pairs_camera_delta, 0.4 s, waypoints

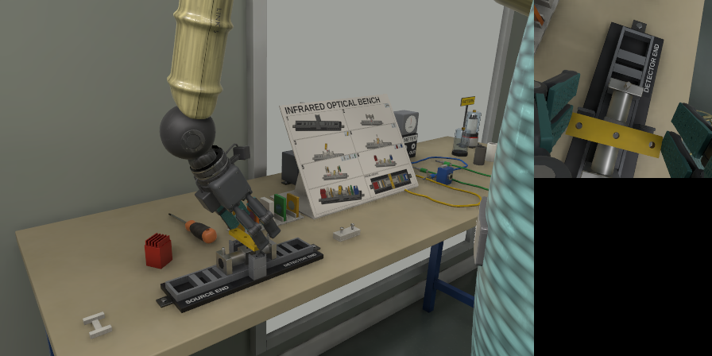R -28 92 796, 42 72 56, 59 25 -77, 87. Camera 433, 0 -95 -32

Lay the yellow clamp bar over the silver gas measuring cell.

position x=+2 y=+8 z=+5 rotation rx=+0.0 ry=+0.1 rz=-0.2 grip=-7
